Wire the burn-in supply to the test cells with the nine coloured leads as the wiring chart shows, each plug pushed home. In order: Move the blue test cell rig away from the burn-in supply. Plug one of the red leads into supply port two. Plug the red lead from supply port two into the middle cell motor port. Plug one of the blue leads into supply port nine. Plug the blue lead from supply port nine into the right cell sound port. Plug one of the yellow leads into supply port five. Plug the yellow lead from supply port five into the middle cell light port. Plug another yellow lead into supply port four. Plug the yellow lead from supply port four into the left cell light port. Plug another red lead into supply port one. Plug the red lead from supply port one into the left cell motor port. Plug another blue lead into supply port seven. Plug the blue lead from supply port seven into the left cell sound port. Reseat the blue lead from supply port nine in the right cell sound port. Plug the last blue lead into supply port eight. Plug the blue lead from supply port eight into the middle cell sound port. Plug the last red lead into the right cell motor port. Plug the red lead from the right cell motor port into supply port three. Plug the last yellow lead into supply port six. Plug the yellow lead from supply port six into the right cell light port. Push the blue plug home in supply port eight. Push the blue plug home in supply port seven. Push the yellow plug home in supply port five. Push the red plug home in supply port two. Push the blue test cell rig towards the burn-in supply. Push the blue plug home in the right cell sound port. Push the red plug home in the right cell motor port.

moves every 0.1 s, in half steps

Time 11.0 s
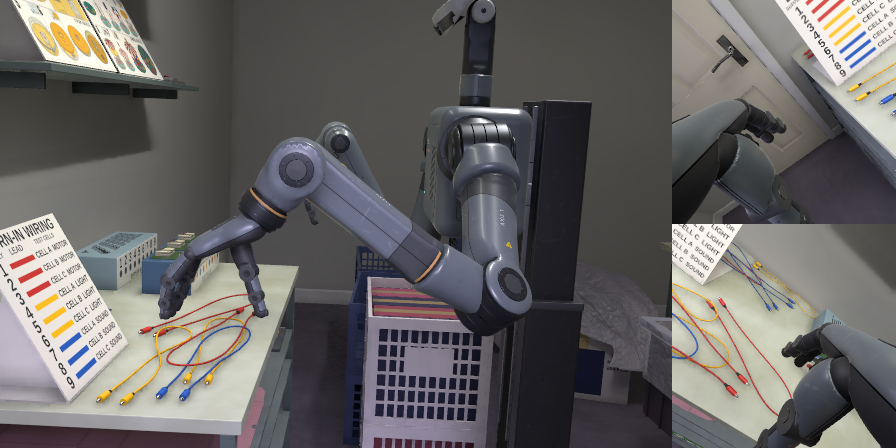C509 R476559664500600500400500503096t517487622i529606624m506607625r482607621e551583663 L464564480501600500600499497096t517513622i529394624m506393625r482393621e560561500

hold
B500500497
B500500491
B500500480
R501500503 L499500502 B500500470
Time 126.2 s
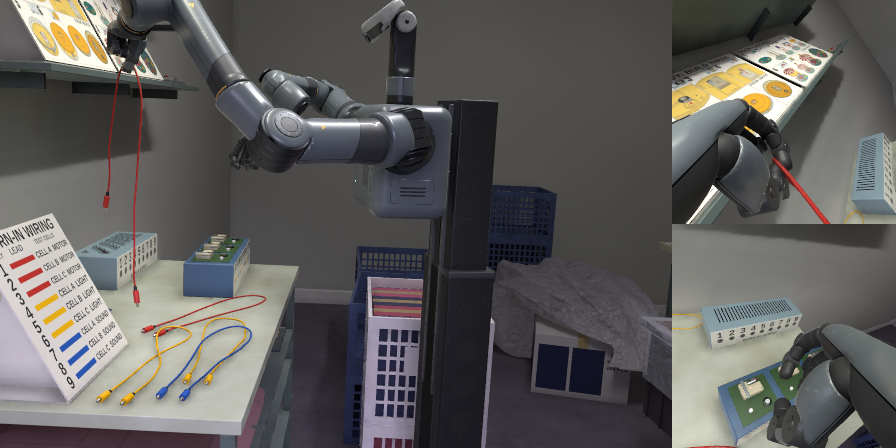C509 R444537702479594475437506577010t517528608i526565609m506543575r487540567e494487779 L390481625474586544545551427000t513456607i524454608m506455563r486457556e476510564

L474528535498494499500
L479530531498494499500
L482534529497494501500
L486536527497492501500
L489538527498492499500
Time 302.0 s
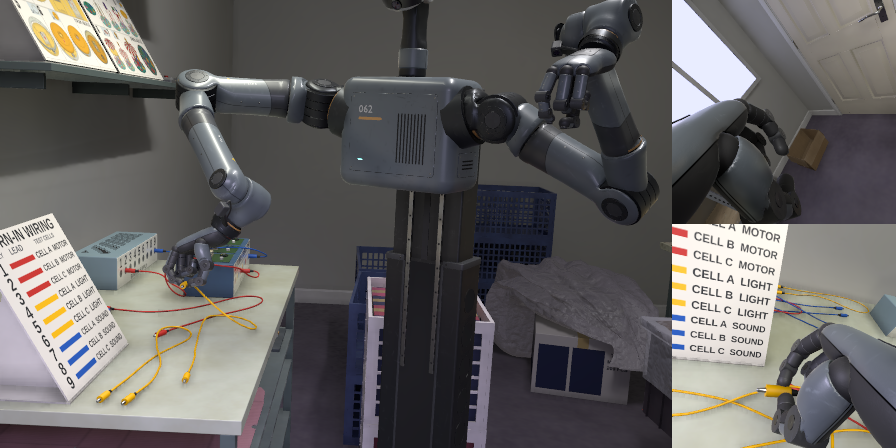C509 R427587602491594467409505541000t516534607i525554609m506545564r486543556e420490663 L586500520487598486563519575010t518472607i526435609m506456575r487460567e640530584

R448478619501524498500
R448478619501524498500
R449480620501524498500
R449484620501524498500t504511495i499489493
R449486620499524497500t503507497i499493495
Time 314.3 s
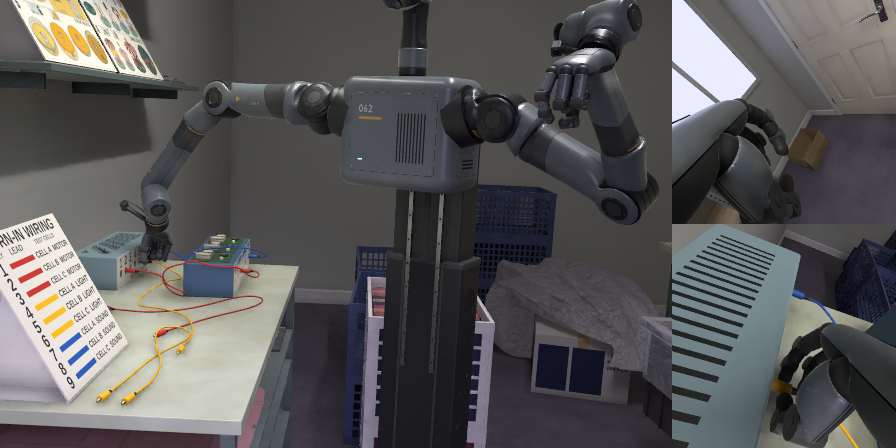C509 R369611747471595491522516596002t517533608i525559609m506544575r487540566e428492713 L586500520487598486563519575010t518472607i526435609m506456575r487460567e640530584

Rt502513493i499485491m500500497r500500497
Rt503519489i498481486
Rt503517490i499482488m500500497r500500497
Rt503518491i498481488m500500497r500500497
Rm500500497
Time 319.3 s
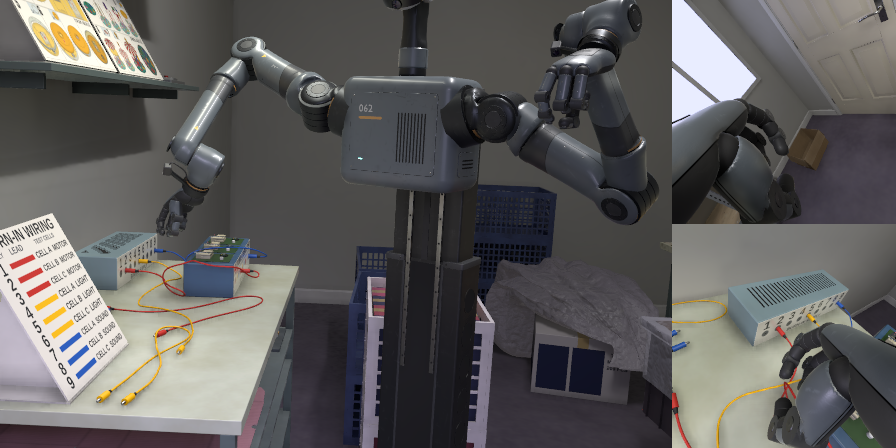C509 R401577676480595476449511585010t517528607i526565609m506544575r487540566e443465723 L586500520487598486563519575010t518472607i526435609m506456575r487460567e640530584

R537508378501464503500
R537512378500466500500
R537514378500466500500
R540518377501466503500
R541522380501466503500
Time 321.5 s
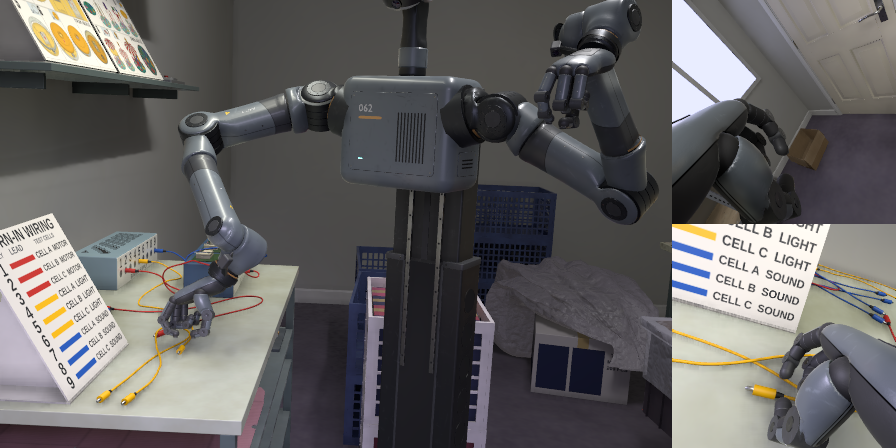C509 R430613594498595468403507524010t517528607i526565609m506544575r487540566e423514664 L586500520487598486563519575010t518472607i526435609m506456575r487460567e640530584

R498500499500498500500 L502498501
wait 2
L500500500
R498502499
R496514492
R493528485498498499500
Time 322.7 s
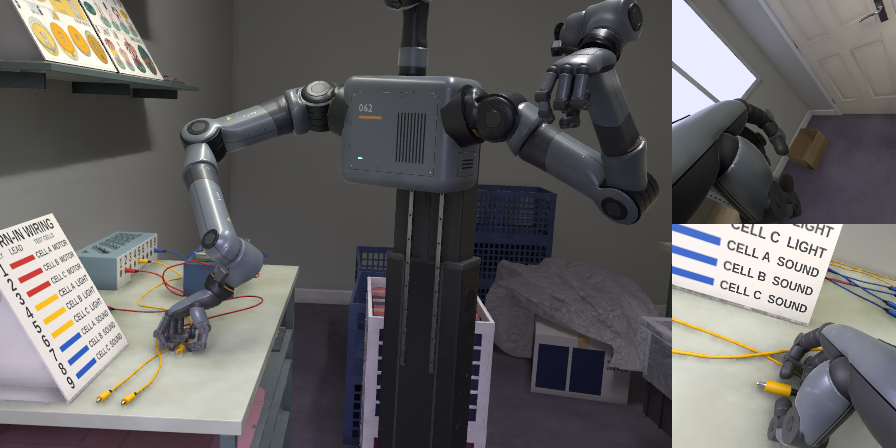C509 R429619591499594467403507522010t517528607i526565609m506544575r487540566e424517662 L586499520487598486563519575010t518472607i526435609m506456575r487460567e640530584

Rt500504501i499495500
L498500499
Ri500495500
Ri500495500
Rt500501500i500495500
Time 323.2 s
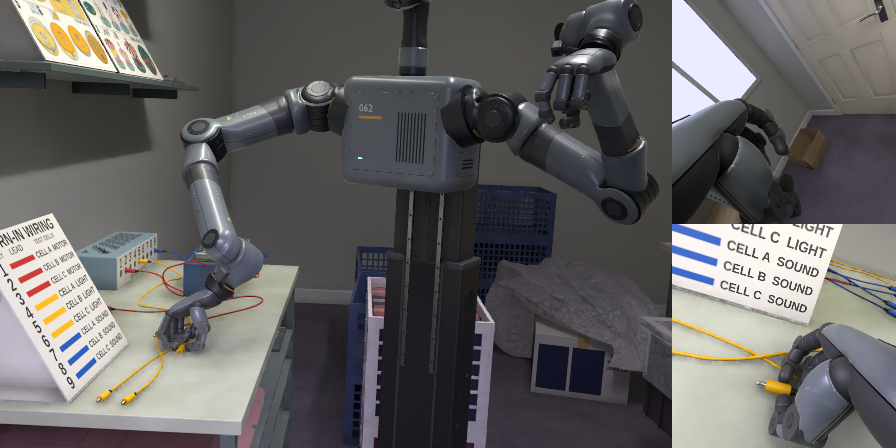C509 R429619591499594467403507522004t518532607i525560609m506544575r487540566e424517662 L586500520487598486563519575010t518472607i526435609m506456575r487460567e640530584

Rt500502500i500495500
Rt500503500i500495500
Rt499500500i500498499
Rt500503499i500496498m500500497r500501498
Rt500504498i499495497r500500497
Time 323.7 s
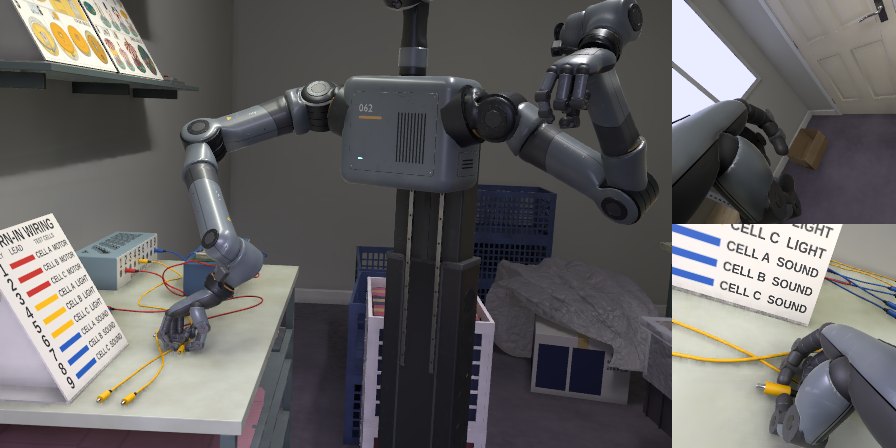C509 R429619591499594467403507522001t517533607i525556609m506544575r487540566e424517662 L586499520487598486563519575010t518472607i526435609m506456575r487460567e640530584

Rm500500497
Rm500500497r500500497
Rm500500497r500500497
Rm500500497
Rt501505499i500495498m500500497r500500497
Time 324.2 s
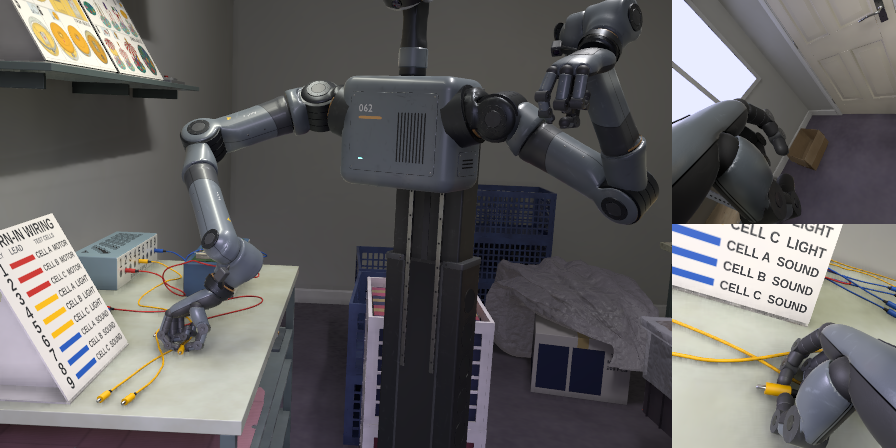C509 R429619591499594467403507522000t517533607i525555609m506544570r487540561e424517662 L586499520487598486563519575010t518472607i526435609m506456575r487460567e640530584

Rt501509497i499491495m500500497r500501498
Rt502513495i499488493m500500497r500501498
Rm500500497r500501498
R500500500i499488493m500500497r500501498
R499492502
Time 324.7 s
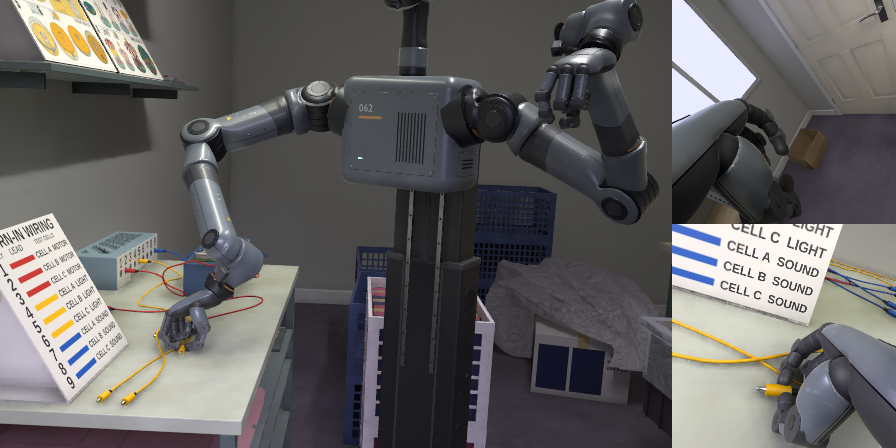C509 R429619591499594467403507522000t516534607i525555609m506544565r487542558e424517662 L586500520487598486563519575010t518472607i526435609m506456575r487460567e640530584

R499480502t503513495r500501499
R499460504500502500500t503509496i499491495m500501499r500501499
R497444515500506500500t503506498i500494497
R489434548498514499500
R485430579499522497500t503507497i500492496
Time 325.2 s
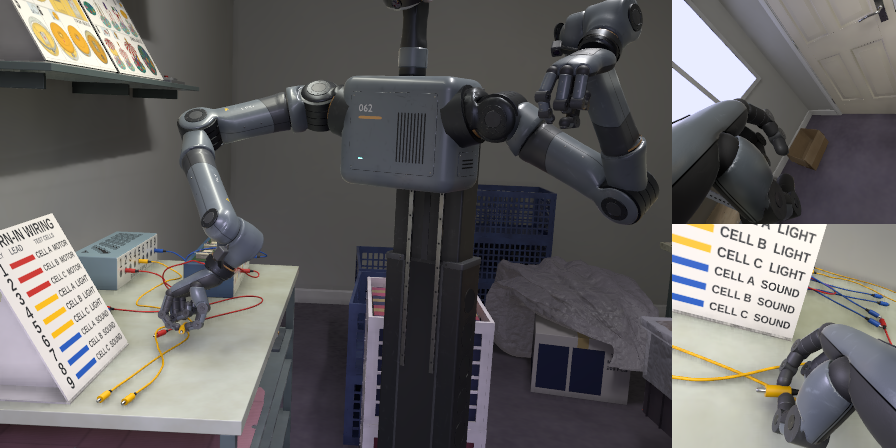C509 R428607596498594467404508527000t516534608i525555609m506545563r486543557e421510668 L586500520487598486563519575010t518472607i526435609m506456575r487460567e640530584

R480438603499528497500t502509496i499491495
R481450616499530497500t502510495i499490494
R487462622499532497500t503512495i499489493
R490470624499534497500t504513494i499488492
R495476628499536497500
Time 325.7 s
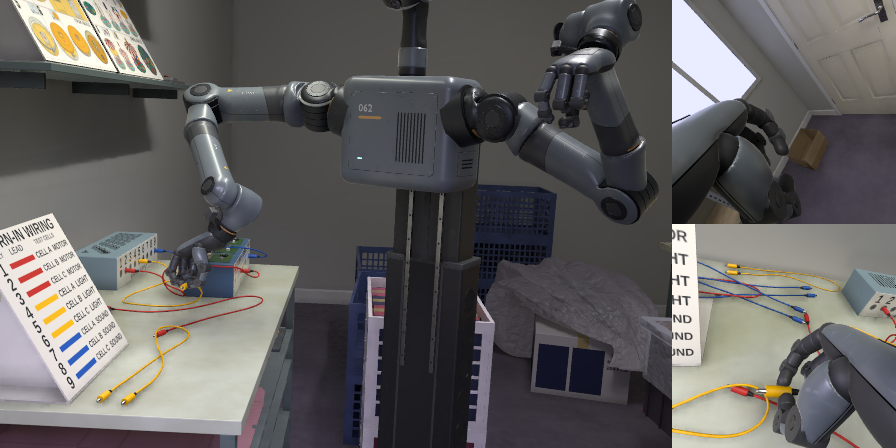C509 R424594627491594467416510553000t515535607i525554609m506545563r486543557e420495691 L586499520487598486564519575010t518472607i526435609m506456575r487460567e640530584

R501480626498536496500
R505482627498534496500 L502500501
R508486629499534497500t503511495i499489493
R512488627499534497500t503507497i499493496
R518490626499534497500t503506497i500494496r500500499
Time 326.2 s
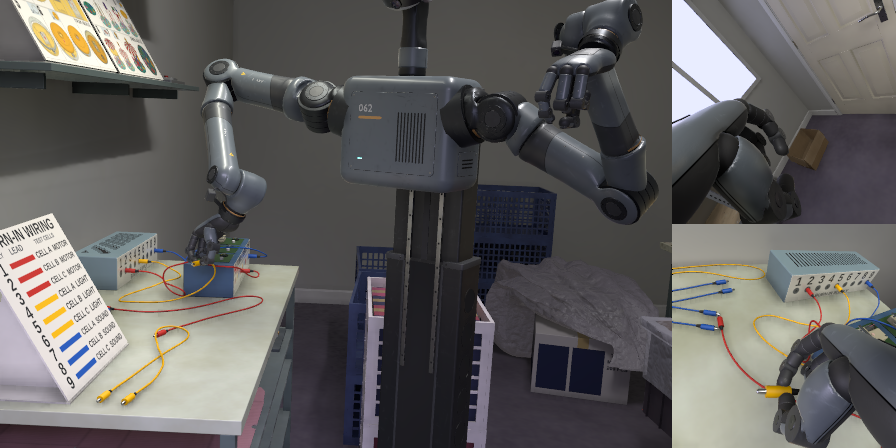C509 R425589661483594470438514577000t515535607i525554609m506545563r486543557e430479712 L586500520487598486564519575010t518472607i526435609m506456575r487460567e640530584

R522492627499534497500
R525492619498532499500
R521494587498524499500e541460528 L497500501
R510496553501514498500e532482527
R505498535501510498500r500500501e536498536 L500500500
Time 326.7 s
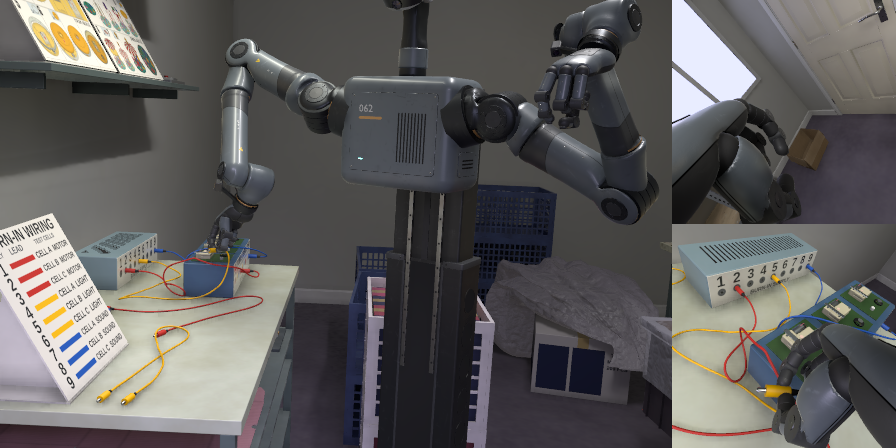C509 R430587688477594473459516590000t516534607i525554609m506545563r486543556e442466722 L586500521487598486563519575010t518472607i526435609m506456575r487460567e640530584

R507498536501510498500e549506548 L499500497
R511500537500508500500e559512555 L500500500
R514500536500508500500e563514553
R515500535501510498500e564510548
R518500548499512497500e588510548
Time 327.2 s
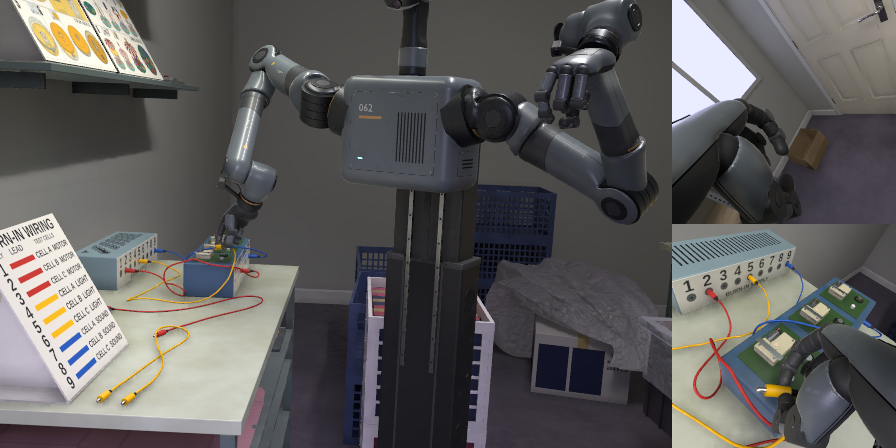C509 R433587696476594475468516593000t516534607i525554609m506545563r486543557e457469735 L586500521487598486563519575010t518472607i526435609m506456575r487460567e640530584

R526500571498520499500e592488539
R537500591497526501500e556458507
R544500605497530501500e519438479
R550502612497532498500e501440470
R554506609497534498500e484454467
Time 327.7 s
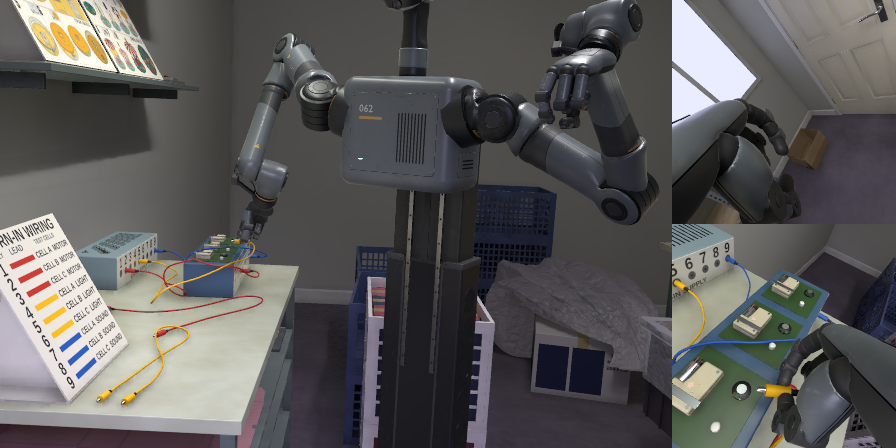C509 R443587721471593479491519598000t516534607i525554609m506545563r486543557e470458736 L586500520487598486563519575010t518472607i526435609m506456575r487460567e640530584

R559510608497538501500e464472468
R567522594497540501500t502508497i499493496e446500476
R566534574496542499500t502509496i499492495e429528483
R540552527498530499500t502510495i499490494e398564476
R510568482500514500500t503512495i499489494e367596453 L500500500
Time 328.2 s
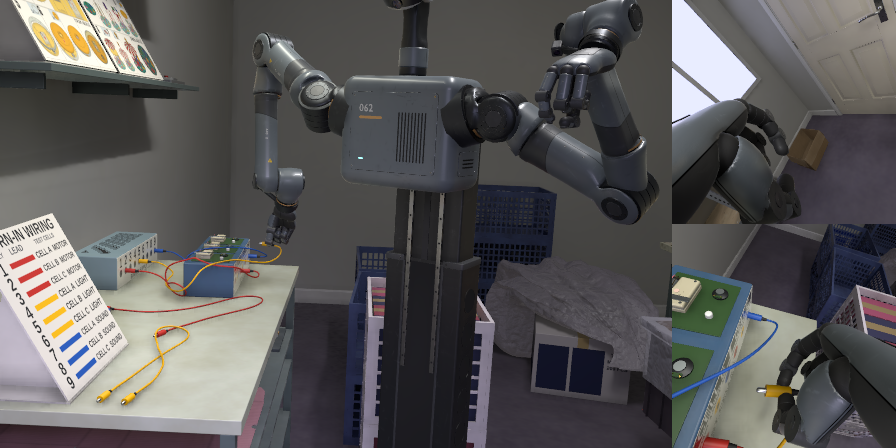C509 R458595743465593487526523594000t515534607i525554609m506545563r486543557e453462729 L586499521487598485564519575010t518472607i526435609m506456575r487460567e640530584

R493570471t503513494i499488493e373604438
R494560484t504513494i499488492e405592437
R497536493500500500500e449558458 L498500499
R506514499
Rt504512495i499489493
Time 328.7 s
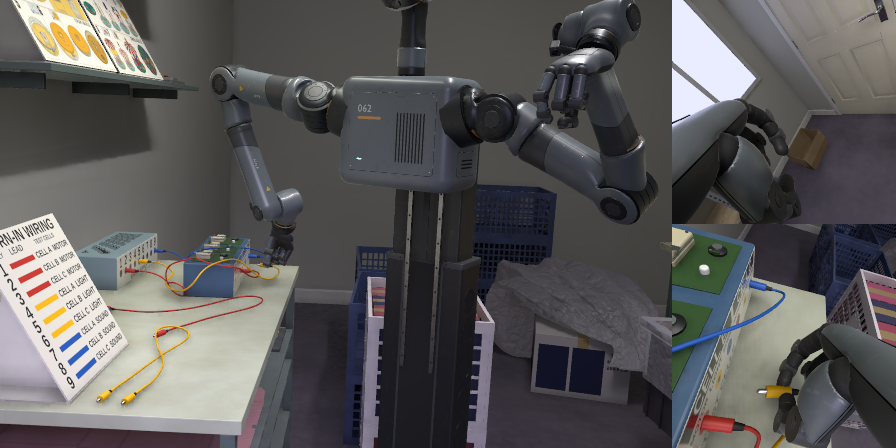C509 R458607739465593488528523593000t515535607i525554609m506545563r486543557e432481717 L585500520487598486563519575010t518472607i526435609m506456575r487460567e640530584

Rt503508496i499492495r500500499
Rt503506497i499494496
hold
R493502503501506496500
R488504504500516493500
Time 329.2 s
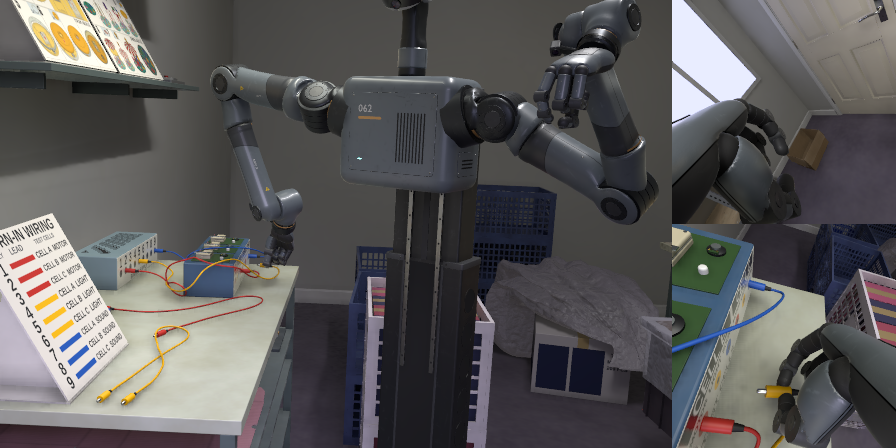C509 R457608740466593489530522593000t515534607i525554609m506545563r486543556e433480717 L585500520487598486564519575010t518472607i526435609m506456575r487460567e640530584

R482508505501522488500
R475510505499524487500
R470510501498520489500t503508497i499493496r500500501 L500500500
R470506499497510493500t503509496i499492495
R481502499499504497500t503506498i500494497
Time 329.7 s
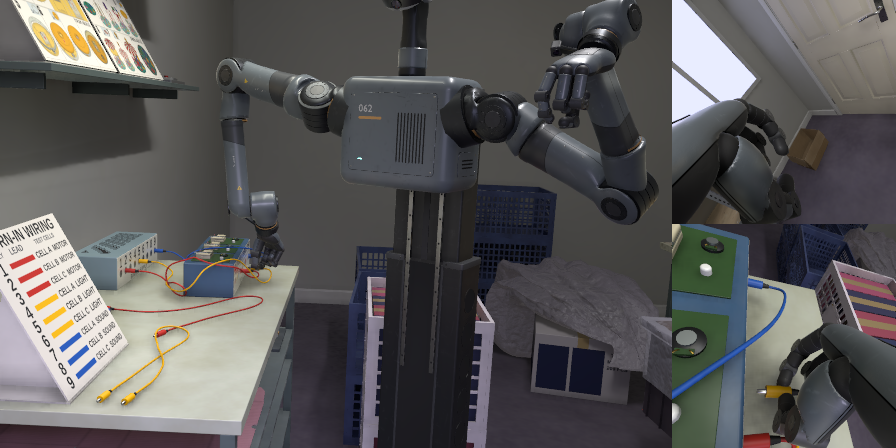C509 R451610740473596494547519586000t515534607i525554609m506545563r486543556e436476720 L586499520487598486564519575010t518472607i526435609m506456575r487460567e640530584

hold
hold
hold
hold
hold
hold
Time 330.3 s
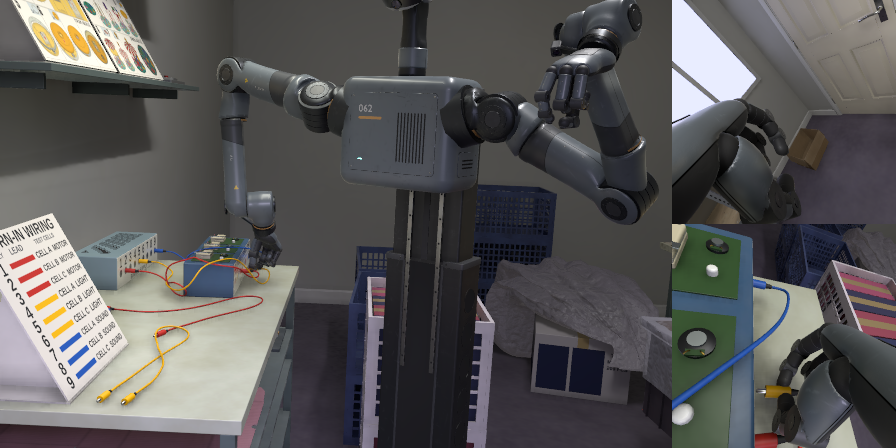C509 R450610740473596494548519586000t516534608i525554609m506545563r486543557e436476720 L586500520487598486563519575010t518472607i526435609m506456575r487460567e640530584

R499500502499500502500
R499500502499498504500
R499500502502496511500
R494500501503494514500
R492500502503494514500
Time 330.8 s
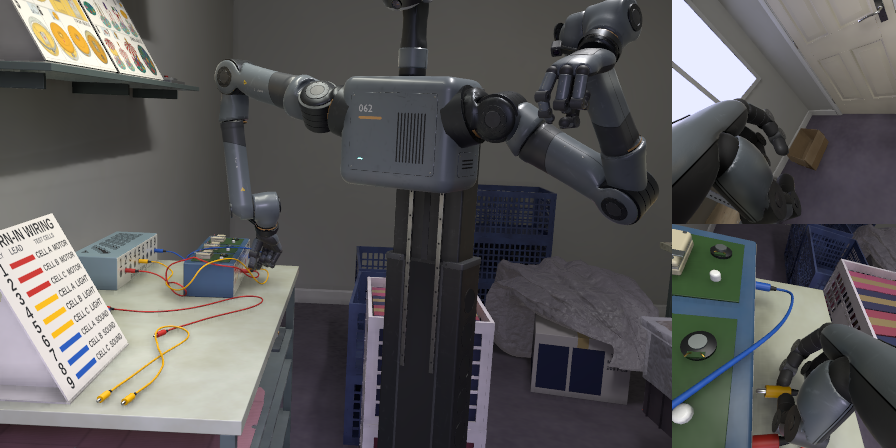C509 R449610741466594494543522588000t516534608i525554609m506545563r486543557e435477719 L586500520487598486563519575010t518472607i526435609m506456575r487460567e640530584

R491502499502496511500
R488502497500498507500
R487500498
R491498499502500501500
Rt503507497i500493496
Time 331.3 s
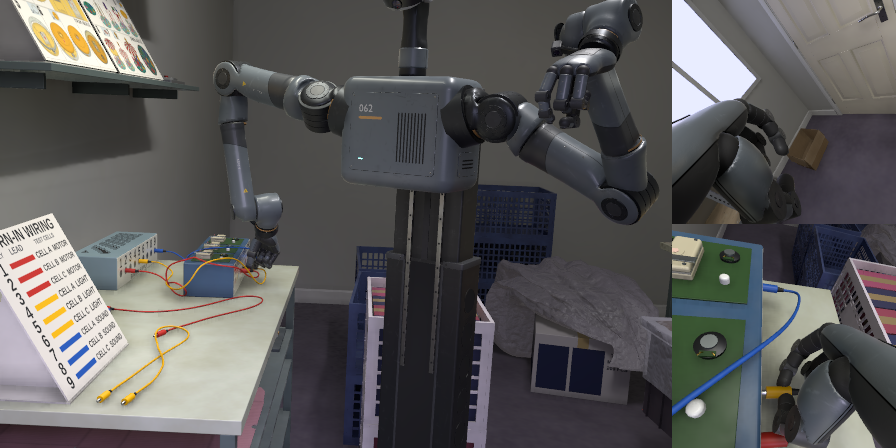C509 R447610740462592494541523588000t515534608i525554609m506545563r486543557e434478718 L586500520487598486563519575010t518472607i526435609m506456575r487460567e640530584

Rt503509496i499492495
Rt503510495i499491494
Rt504513494i499488492
R493500500499498494500t505519490i499483488m500499501 L500500500
R491498499498498492500t506521488i499481486
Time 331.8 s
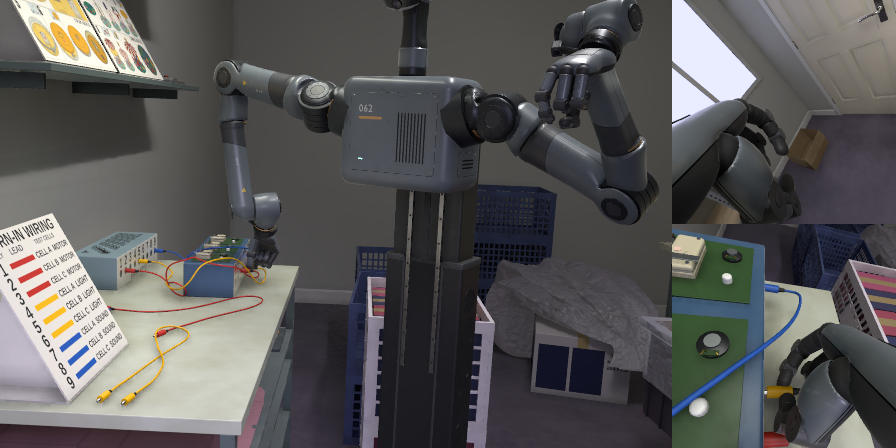C509 R446610741464593494541522589000t514535607i525554609m506545564r486543557e434478718 L586500520487598486564519575010t518472607i526435609m506456575r487460567e640530584

R489498498t506521488i498480485
R486500495
R480500494m500501499
R476500493
R478502493
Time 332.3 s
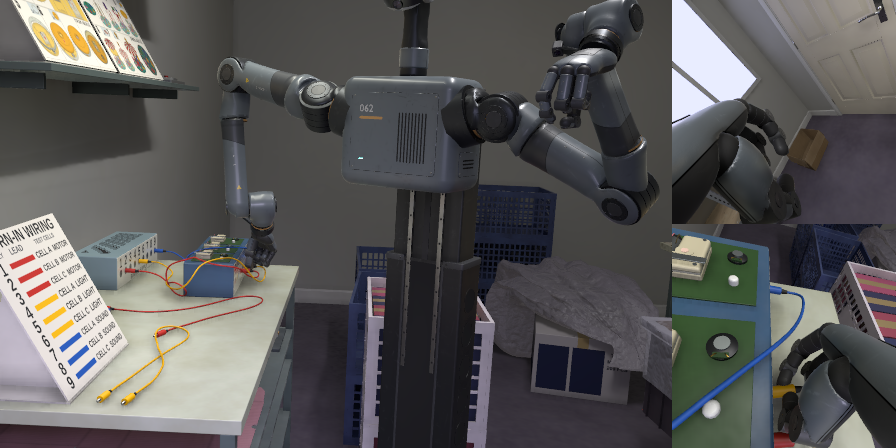C509 R445609741465594494542522588000t512538606i525555610m506545563r486543557e436476720 L586500521487598486564519575010t518472607i526435609m506456575r487460567e640530584

hold
R489504495
R496504499t508513493i499484489
R498504499t503505498i500494497 L497500498
Rt500499500i500501500
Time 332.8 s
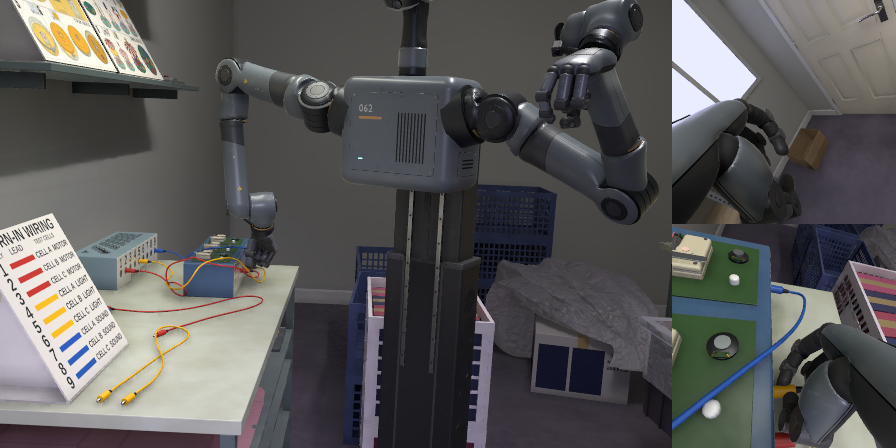C509 R445610741465593493541522588000t511538606i525555610m506545563r486543557e435477719 L586499520487598486563519575010t518472607i526435609m506456575r487460567e640530584

R497500498t500499500i500501500 L498500499
R497500501t500498500i500502500 L496500499
Rt500497500i500502500
Rt501495500i501505499m500499502r500499501
Rt504494500m500499506r500499505
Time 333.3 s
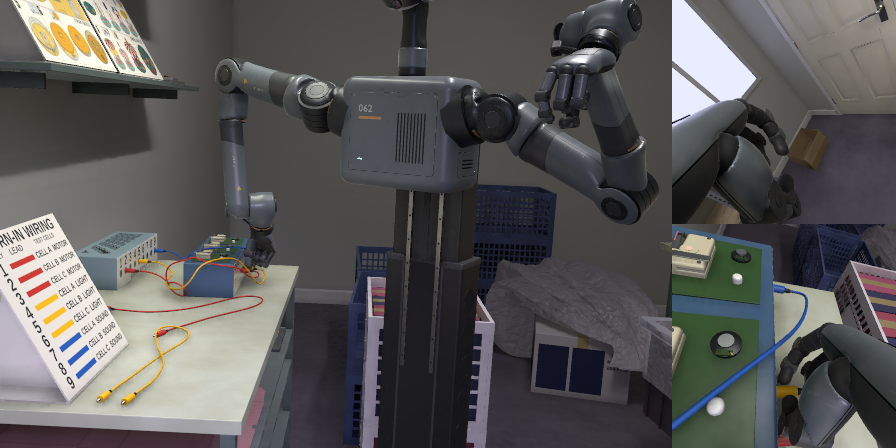C509 R444610740465593493541522589003t512533606i525560609m506545564r487542557e435477719 L586500520487598486563519575010t518472607i526435609m506456575r487460567e640530584

Rt504497501i500503499m500498507r500497506
Rt504500501m500499507r500498507
R500498500t502497501i500503500m500500506r500499505
R504484501t502497500i500504500r500500504
R512468501e524468514
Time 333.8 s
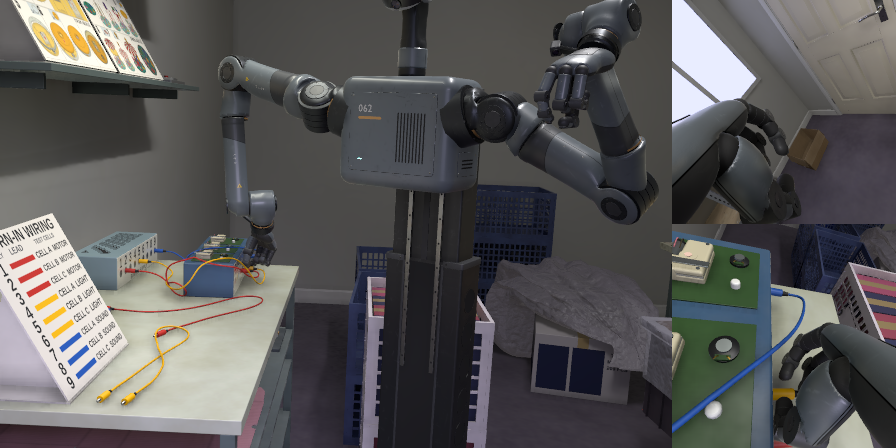C509 R445608741465593493541522589009t517529607i526564609m506544574r487540566e437475721 L585499520487598486563519575010t518472607i526435609m506456575r487460567e640530584

R536468500t501498500m500500501e518470510
R562472501m500500501e509482504
R561480496e501494498
R554484498e497496498 L500500500
R533490498e498500499 L500500500
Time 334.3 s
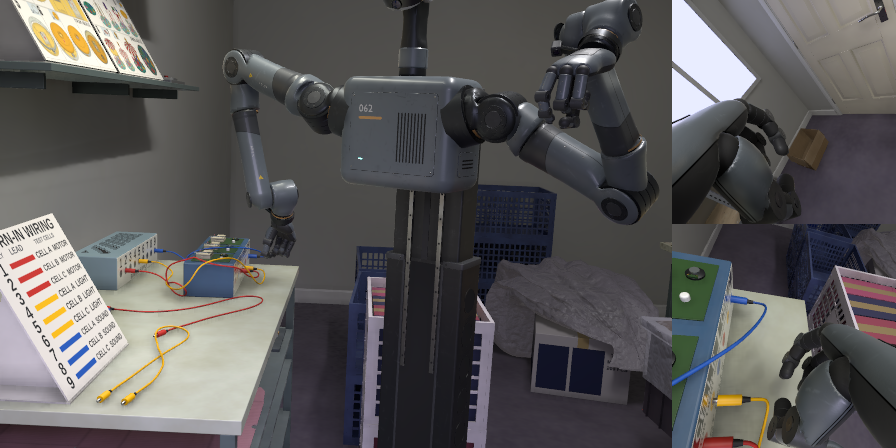C509 R459601741465593493541522589011t517528607i526565609m506544575r487540566e439471722 L586499520487598486564519575010t518472607i526435609m506456575r487460567e640530584

hold
hold
hold
R486504500499492497500t500501500i500498500
R471508500499484497500t501504499i500496499m500500498r500500498
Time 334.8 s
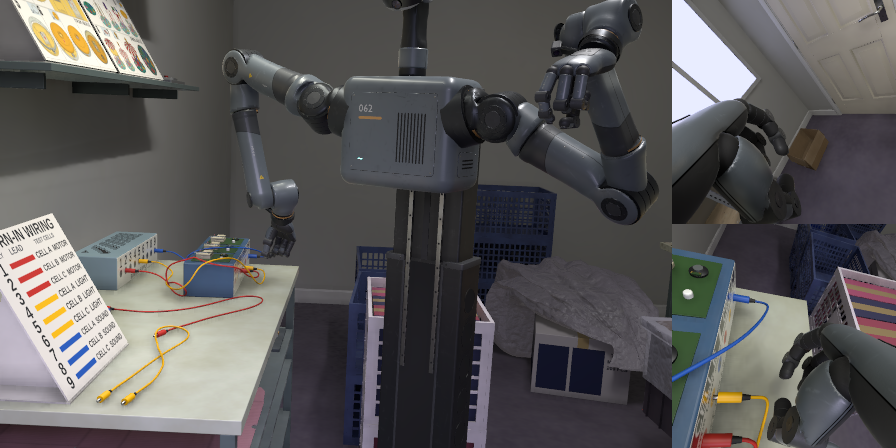C509 R457601740466594491537522590010t517528607i526564609m506544575r487540566e439471722 L586500520487598486563519575010t518472607i526435609m506456575r487460567e640530584

R460510499499478497500t500501500i500499500m500499500r500501500
R453512497499476497500m500500501r500500501
R458516498501478496500m500500501r500500501
R467518499499482497500
R479520498498488499500
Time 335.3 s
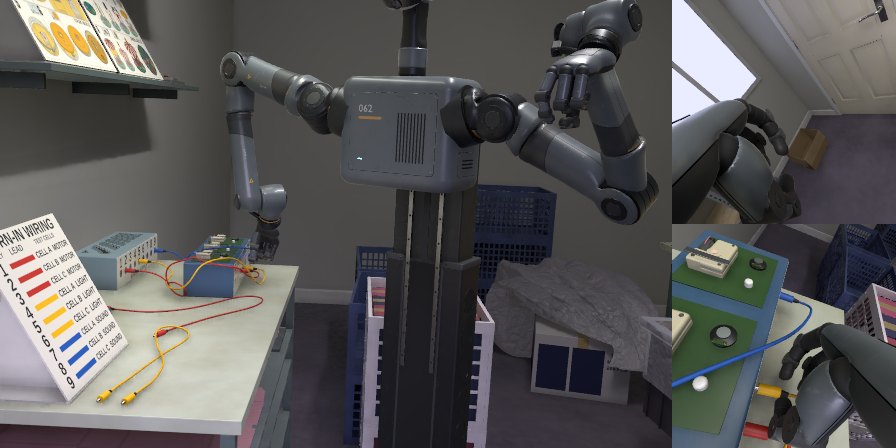C509 R447606740471594485520522596009t517529607i526564609m506544575r487540567e438472721 L586500520487598486563519575010t518472607i526435609m506456575r487460567e640530584

R491520499500496500500
R497520501
R498520499
R498512499
hold
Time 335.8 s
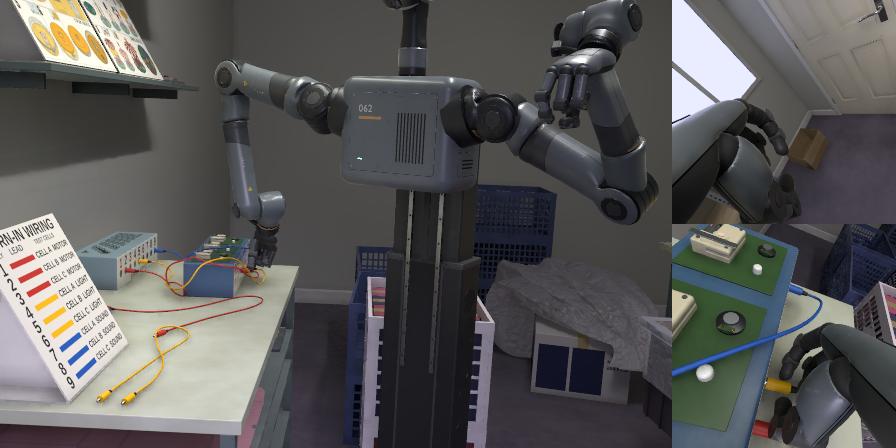C509 R447610740471594485519521596009t517529607i526564609m506544575r487540567e435478719 L586500520487598486563519575010t518472607i526435609m506456575r487460567e640530584

R500500500 L500500500
Rt500505500i499495500
hold
hold
Ri500499500
Rt500502500i500501500
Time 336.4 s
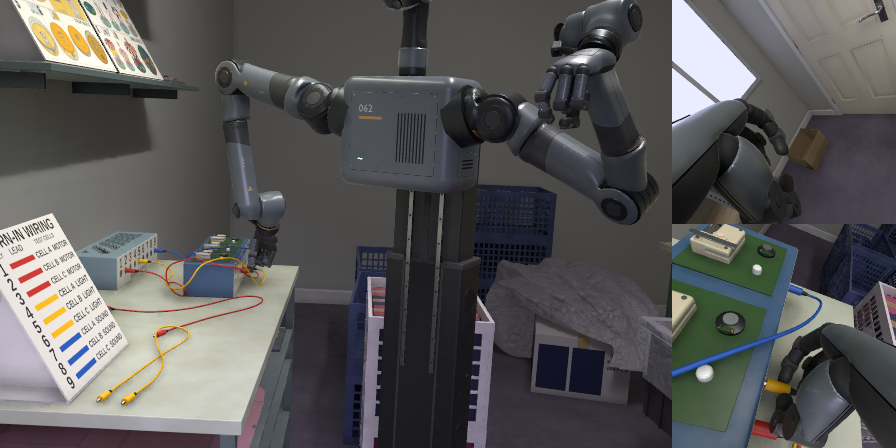C509 R447610740471594485519521596002t517533607i525560609m506544575r487540567e435477719 L586500520487598486563519575010t518472607i526435609m506456575r487460567e640530584

Rt500502500
Rt500503500
Rt500504500
hold
Rt500503500
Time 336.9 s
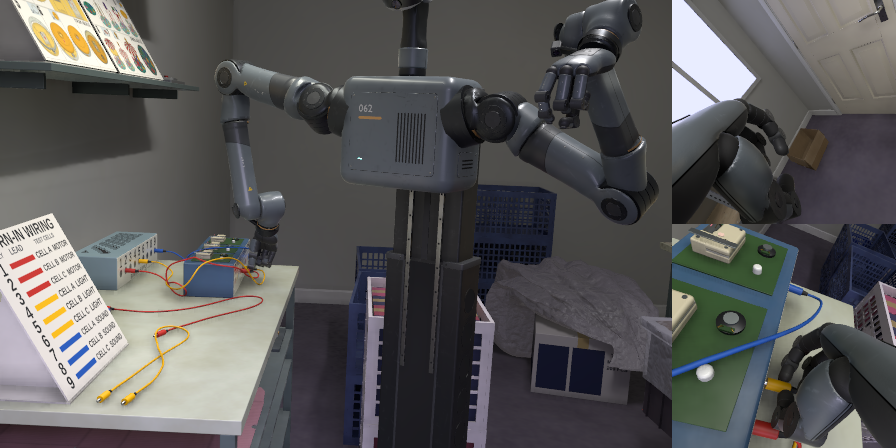C509 R446610740471594485519521596000t517537608i525561609m506544575r487540567e435478719 L586500520487598486563519575010t518472607i526435609m506456575r487460567e640530584

Rt501502498i500495498
Rt502509494i499488493m500500497r500500497
Rt503516490i499482489
Rt503518489i498482488m500500497r500500497
Rm500500497r500500497
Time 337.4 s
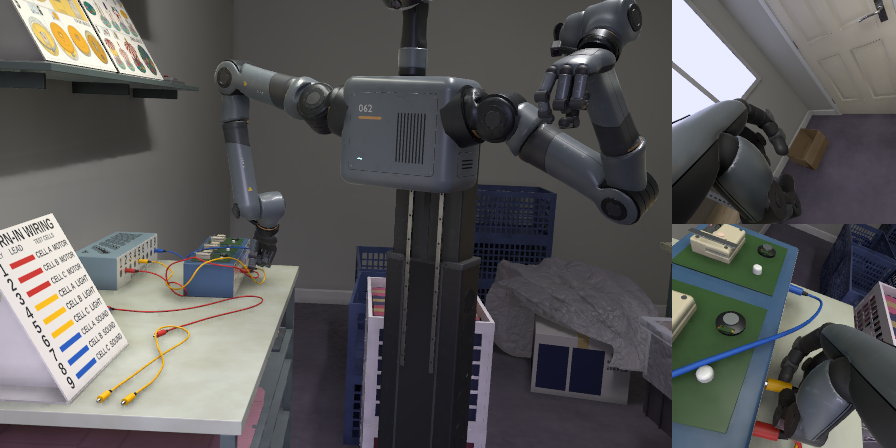C509 R446610740471594485519521596000t517539606i525559608m506544572r487540563e435478719 L586500521487598486563519575010t518472607i526435609m506456575r487460567e640530584

Rt504518489m500500497r500500497
Rm500500497r500500497
Rm500500497r500500497
hold
R499498497m500500497r500501497
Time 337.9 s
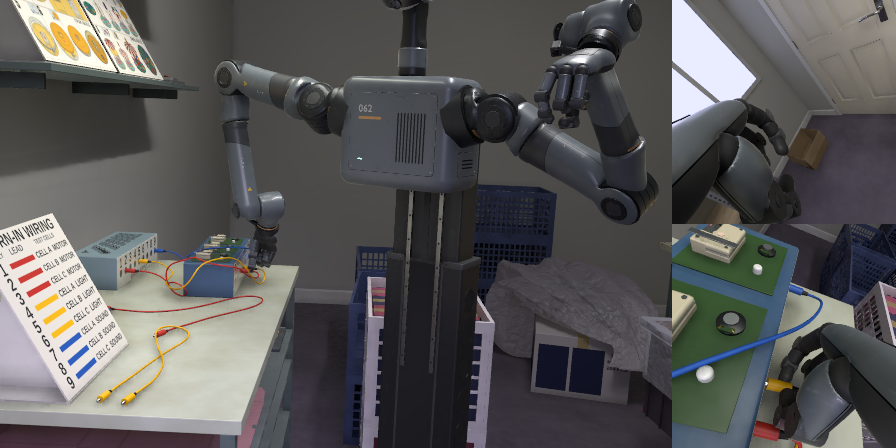C509 R446610740471595485519521596000t516539606i525559608m506544567r487540559e435478719 L586500520487598486563519575010t518472607i526435609m506456575r487460567e640530584

R496496495
R493496495m500500497
R490496493i499481488m500501498r500501499 L501500498
R488498492
hold
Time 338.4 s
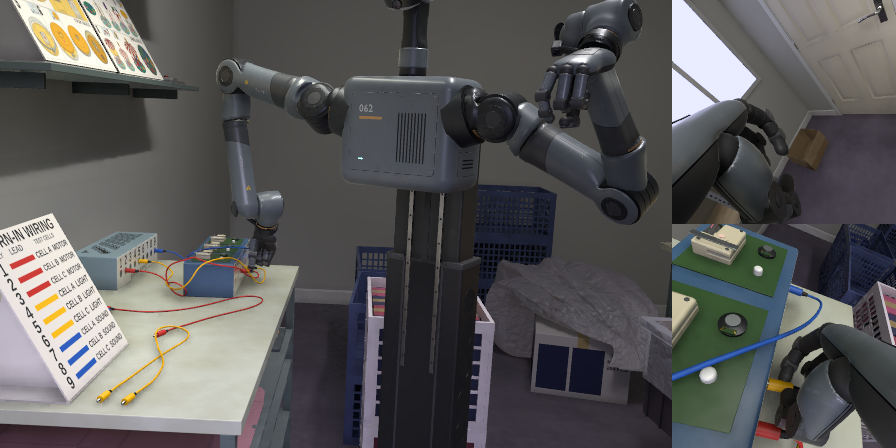C509 R446610740471595485520521596000t515540606i525559609m506545564r487542557e435477720 L586499521487598486564519575010t518472607i526435609m506456575r487460567e640530584

R490498493
hold
hold
L499502497
R490500493
R491502489
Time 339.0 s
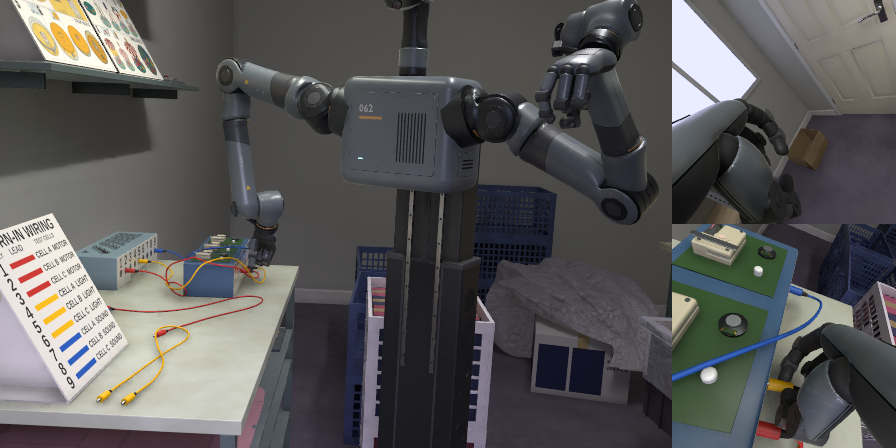C509 R446610740471595485520521596000t515540606i525559609m506545564r487542557e435477720 L586499521487598485564519575010t518472607i526435609m506456575r487460567e640530584

R485502487
R477500487
R473498489
hold
L495500497
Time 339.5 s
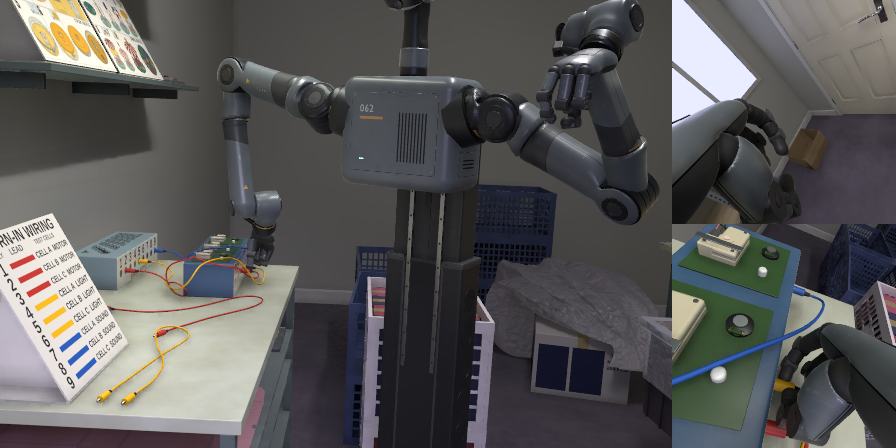C509 R444610739471595485521521596000t515540606i525560610m506545564r487542557e436476720 L587499521487598485563520575010t518472607i526435609m506456575r487460567e640530584

R483498489
hold
hold
R485500490
R485504490
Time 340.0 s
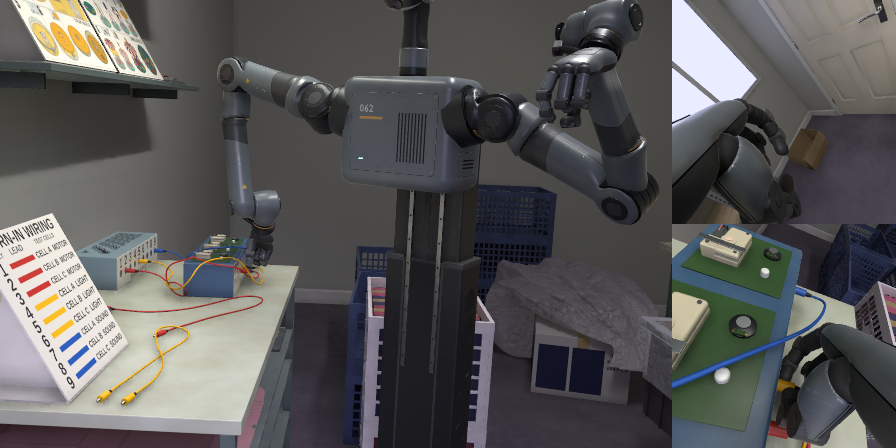C509 R444609739471595485521521596000t515541606i525560610m506545564r487542557e436476720 L586499521487598485563520575010t518472607i526435609m506456575r487460567e640530584

R484506491
hold
hold
R483502489 L494500498
R488502492
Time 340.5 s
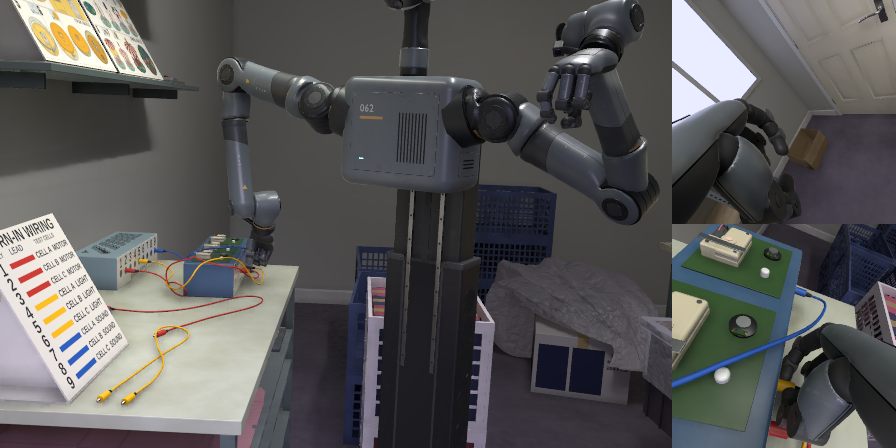C509 R444609739471595485521521596000t515541606i525560610m506545564r487542557e436476720 L587499521487598485563519575010t518472607i526435609m506456575r487460567e640530584

R496502495
R501502498t503508495i499489494 L493502495
Rt500501500i500499500
Rt499499500i500501500
Rt499499500i500502500
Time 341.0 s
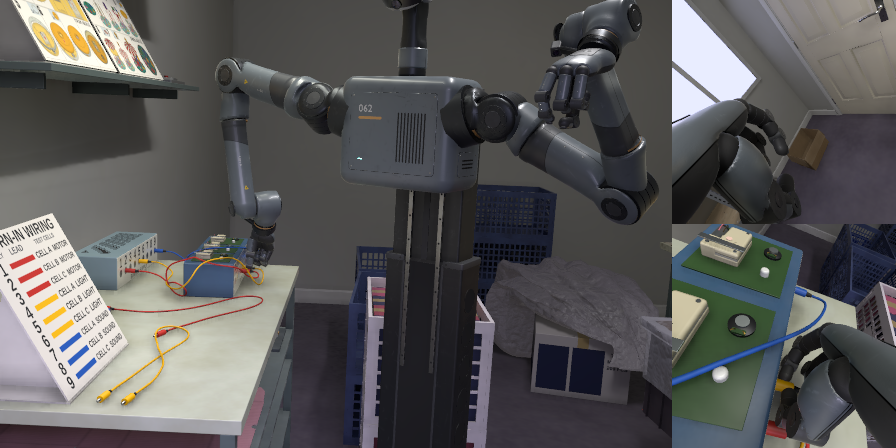C509 R444609739471594485520521596000t515540606i525561610m506545564r487542557e435476719 L586500520487598486563519575010t518472607i526435609m506456575r487460567e640530584

Rt499498500i500502500
Rt500497500
Ri500501500
hold
R501492498t500491501i500505499m500499502r500499502
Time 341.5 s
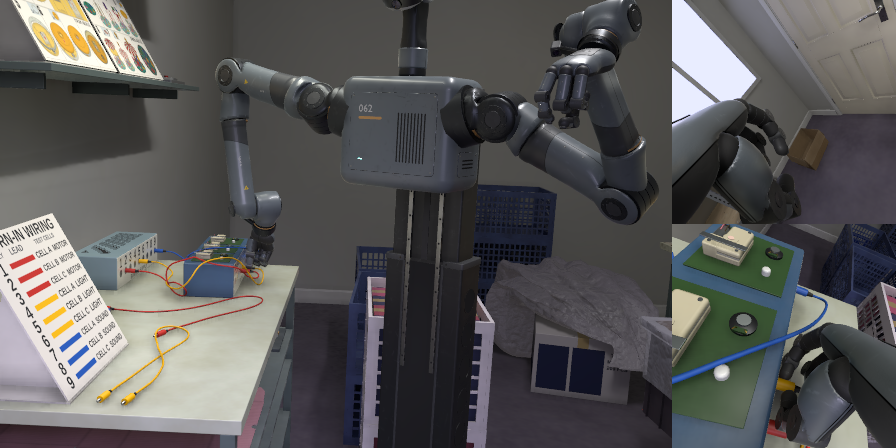C509 R444610739471594485519521596000t515537606i525564610m506545564r487542557e435477719 L586500520487598486563519575010t518472607i526435609m506456575r487460567e640530584

R504476501t502488502m500500506r500499505
R519468501t502491501m500499507r500498506
R543470501t502496501i500499500m500499507r500499506
R558476501t501500500i500497500m500500505r500500505
R557478502m500500504r500500504
